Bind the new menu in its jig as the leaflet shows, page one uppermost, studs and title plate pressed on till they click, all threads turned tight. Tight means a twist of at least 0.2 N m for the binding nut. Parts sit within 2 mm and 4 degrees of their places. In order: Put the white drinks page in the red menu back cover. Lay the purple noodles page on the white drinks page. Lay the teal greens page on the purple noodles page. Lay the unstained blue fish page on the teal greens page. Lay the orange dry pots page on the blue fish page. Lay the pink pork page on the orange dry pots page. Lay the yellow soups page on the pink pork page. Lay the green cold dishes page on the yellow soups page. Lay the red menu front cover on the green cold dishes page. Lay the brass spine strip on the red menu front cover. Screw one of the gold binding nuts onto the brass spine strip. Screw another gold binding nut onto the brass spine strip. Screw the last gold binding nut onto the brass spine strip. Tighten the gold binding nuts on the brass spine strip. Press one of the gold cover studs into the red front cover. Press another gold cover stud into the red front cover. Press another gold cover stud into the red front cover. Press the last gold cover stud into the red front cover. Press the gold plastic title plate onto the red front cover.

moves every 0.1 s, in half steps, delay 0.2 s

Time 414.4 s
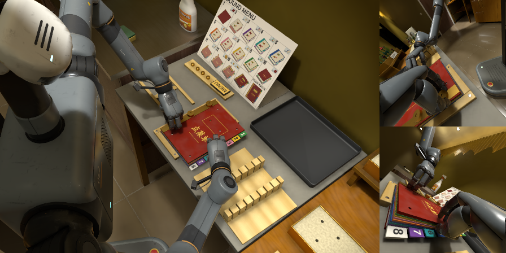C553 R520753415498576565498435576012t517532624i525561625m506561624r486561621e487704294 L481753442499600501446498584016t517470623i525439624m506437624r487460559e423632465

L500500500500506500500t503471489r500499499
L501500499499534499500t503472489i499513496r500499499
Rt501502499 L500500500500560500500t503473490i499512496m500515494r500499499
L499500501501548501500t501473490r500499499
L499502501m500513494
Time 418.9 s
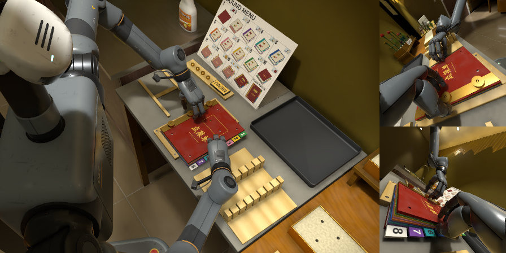C553 R520754415498576564498435576012t517533624i525561625m506561624r486561621e487704294 L500750455498600502431498572044t517484624i526423625m506423624r487460567e426639466

hold
L499502499
hold
hold
Lt500494500i500505500m500505500
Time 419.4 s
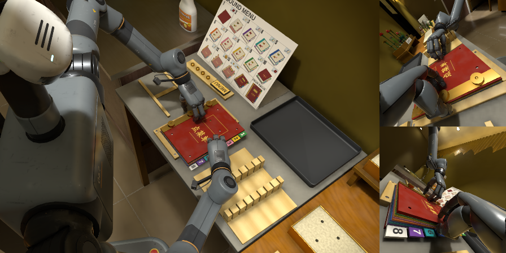C553 R520753415498576564498435576012t517533624i525561625m506561624r486561621e487704294 L500753455499600502431498572044t517484624i526423624m506423624r487460567e426642466

Rt501501500 L499500499t500489500i499511500m500511500
Lt500488500i499512500m500512500
L499500501500502500500t500489500i499512500m500512500
Lt500497499i500501500m500501500
L500502500500500500500t502486495i500504498m500504497r500500498
